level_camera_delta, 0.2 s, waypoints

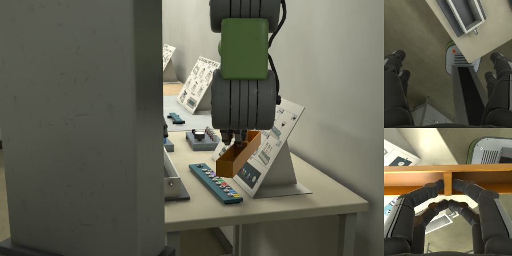R 114 340 1261, 0 100 0, -33 0 -94, 6, tips 18 -10 146, 18 11 146, -18 5 143, -18 -5 143. L -148 325 1307, 0 100 0, 92 0 -40, 126, tips 18 74 147, 18 -74 147, -18 -74 147, -18 74 147. Base. Camera 1384, 0 23 97, 100 0 0

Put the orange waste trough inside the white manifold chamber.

R500500501500500500494t500521489i500470483m500477487r500523487 L500500501 B490548446
